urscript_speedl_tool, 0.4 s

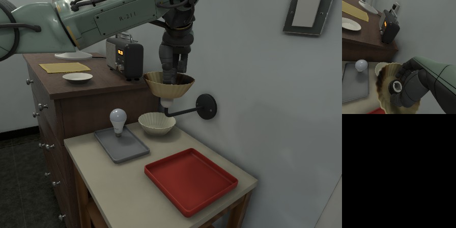R 6 167 604, 0 100 0, 9 0 100, 51, tips 18 20 149, 31 90 150, 8 91 150, -13 48 80. Camera 421, 3 40 91, 100 -9 0

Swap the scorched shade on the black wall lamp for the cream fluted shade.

speedl(in_tool([-0.003, -0.004, -0.034, 0.00, 0.00, 0.00]), a=5)
rq_move(143)
set_thumb([0.000, 0.000, 0.000])
set_index([0.000, 0.000, 0.000])
set_middle([0.000, 0.000, 0.000])
set_ring([0.000, 0.000, 0.000])
